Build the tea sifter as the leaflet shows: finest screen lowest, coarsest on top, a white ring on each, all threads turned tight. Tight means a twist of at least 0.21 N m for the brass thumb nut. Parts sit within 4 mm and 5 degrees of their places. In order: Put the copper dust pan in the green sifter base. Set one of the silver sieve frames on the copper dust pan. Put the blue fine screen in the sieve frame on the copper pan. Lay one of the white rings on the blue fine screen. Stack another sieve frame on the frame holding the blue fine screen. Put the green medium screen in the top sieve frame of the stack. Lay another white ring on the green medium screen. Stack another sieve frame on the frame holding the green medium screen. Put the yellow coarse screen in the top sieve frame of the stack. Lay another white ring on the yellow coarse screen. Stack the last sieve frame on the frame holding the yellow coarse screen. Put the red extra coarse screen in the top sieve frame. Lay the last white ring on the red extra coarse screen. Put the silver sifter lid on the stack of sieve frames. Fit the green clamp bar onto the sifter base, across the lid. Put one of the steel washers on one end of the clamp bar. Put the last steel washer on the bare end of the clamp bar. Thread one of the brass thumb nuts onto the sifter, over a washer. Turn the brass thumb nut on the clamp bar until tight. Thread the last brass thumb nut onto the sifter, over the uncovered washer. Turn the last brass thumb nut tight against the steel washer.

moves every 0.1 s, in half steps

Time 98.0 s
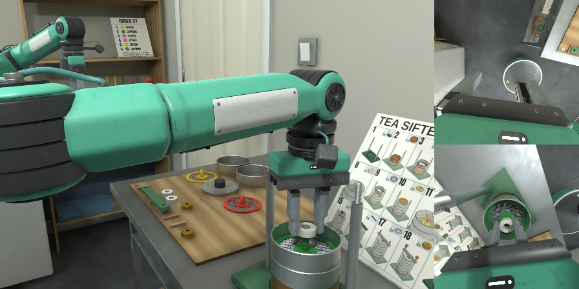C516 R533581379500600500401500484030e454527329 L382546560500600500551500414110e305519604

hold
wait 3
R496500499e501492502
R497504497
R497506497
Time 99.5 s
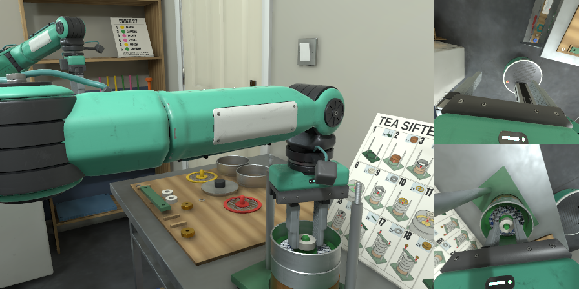C516 R533586378500600500401500484030e454527329 L382546560500600500551500414110e305519604

R498508501
R498506501
hold
hold
hold
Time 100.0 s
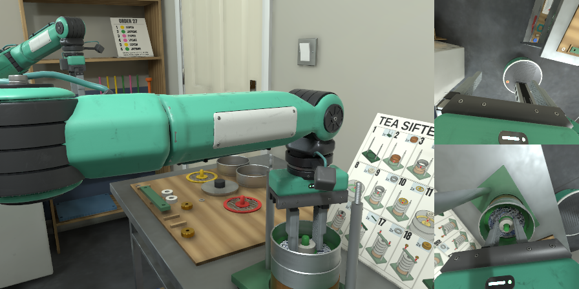C516 R533588378500600500401500484030e454527329 L382546560500600500551500414110e305519604

R498498499500500500512
hold
hold
hold
hold
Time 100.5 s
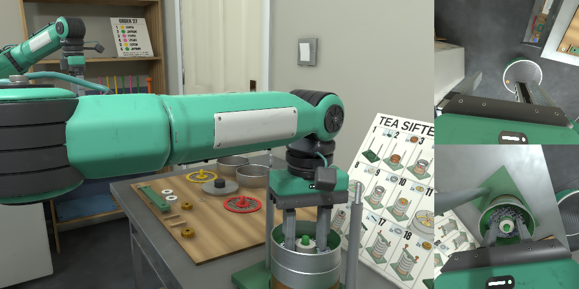C516 R533588378500600500401500484042e454527329 L382546560500600500551500414110e305519604

R498482501
R498460501
R498432501
R496408499
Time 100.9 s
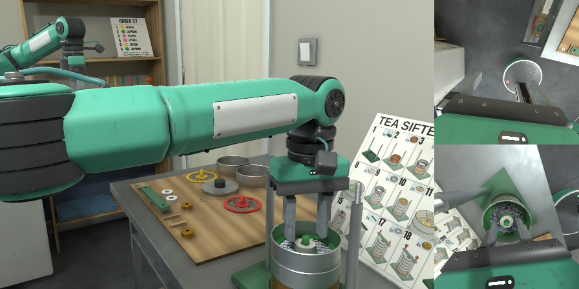C516 R533581378500600500401500484042e454526329 L382546560500600500551500414110e305519604

R496392499
R496386499e507468512
R495388509
R493392525500500500484
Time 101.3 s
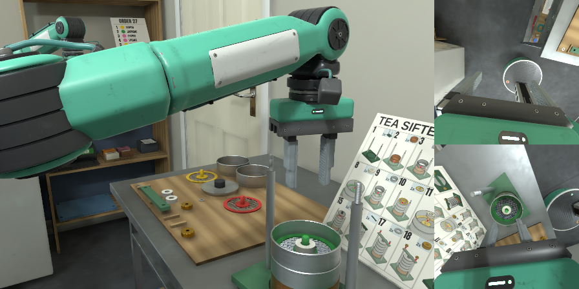C516 R533557379500600500401500484042e455520331 L382546560500600500551500414110e305519604

R488420553
R485452585500498500500
R481482605
R480496611500498500500e529474548
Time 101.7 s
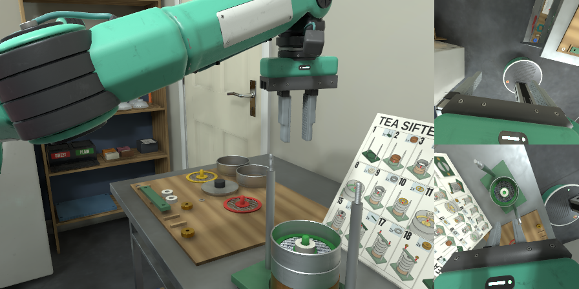C516 R530546395500600500401500483026e460515338 L382546560500600500551500414110e305519604

R480506609500498500500e530474553
R480514609500496500500e532480555
R481524605e532490555
R481532605e529490557
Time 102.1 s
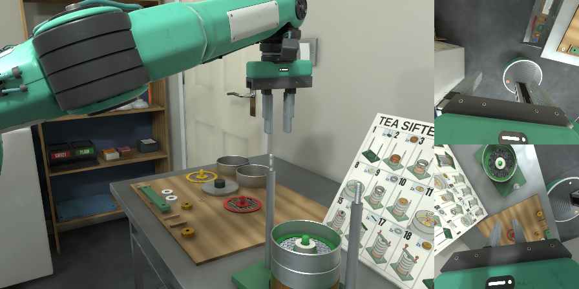C516 R527549418500600499402500481026e467510349 L382546560500600500551500414110e305519604

R482538601502498501500
R483542599502496501500
R482544601
R482544601501498498500
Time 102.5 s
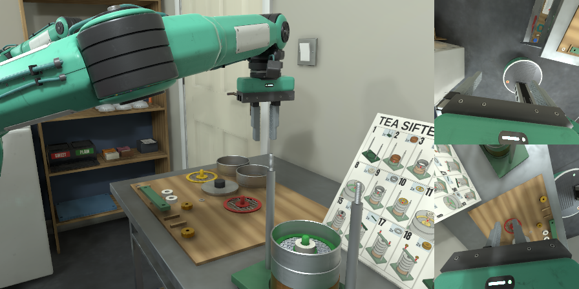C516 R524559440500600500402499479026e473510362 L382546560500600500551500414110e305519604

R481542599501498498500
R481544599500496500500
R483544599e522506586
R483544599502498501500e519510585
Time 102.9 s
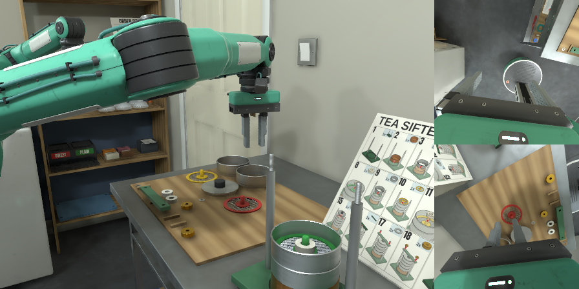C516 R520569462500600499403500477026e478511379 L381546560500600500551500414110e305519604

R484542597502498499500e515510588
R481544599e514516594
R480544601500498500500
R483544599500496500500
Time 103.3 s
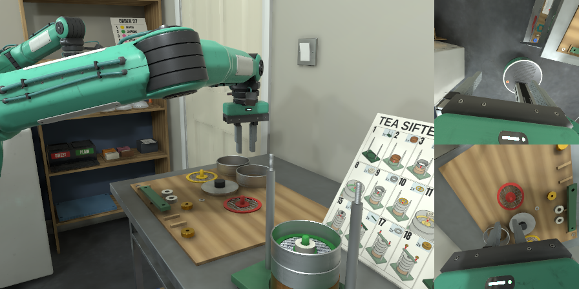C516 R517578483500600499403500476026e481514398 L381546560500600500551500414110e305519604

R484542597
R483542593502498499500
R485544579502498499500
R489546557
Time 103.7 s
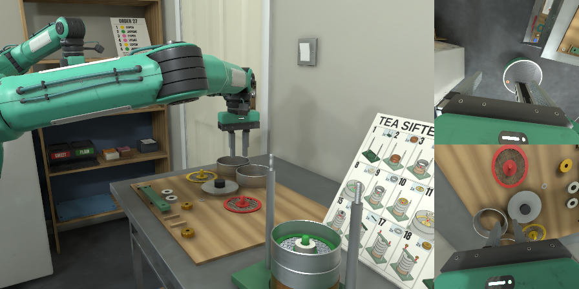C516 R514588503500600500403500474026e481520417 L381546560500600500551500414110e305519604

R494544536
R497536516
R499520502
R499508498
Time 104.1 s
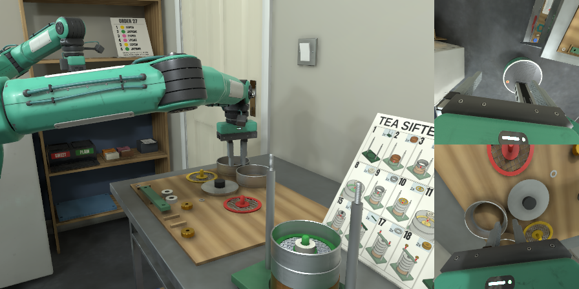C516 R513596508500600500404500474026e480524423 L381546560500600500551500414110e305519604

hold
hold
hold
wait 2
R500498494
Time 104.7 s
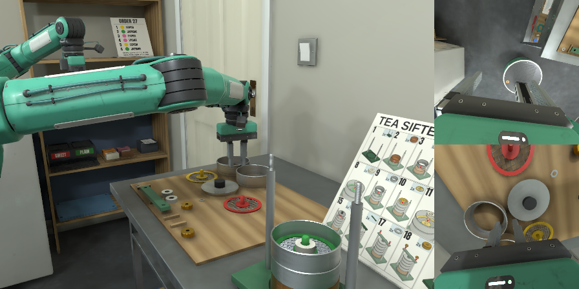C516 R513596508500600500404500474026e480524423 L381546560500600500551500414110e305519604

hold
hold
hold
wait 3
R499514498
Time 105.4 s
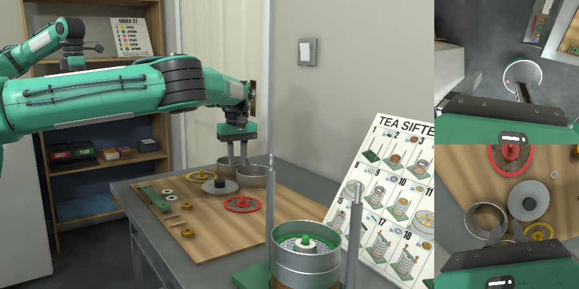C516 R514596508500600500404500474026e480524422 L381546560500600500551500414110e305519604

R499528498
R499534498
R501528498
R499526498
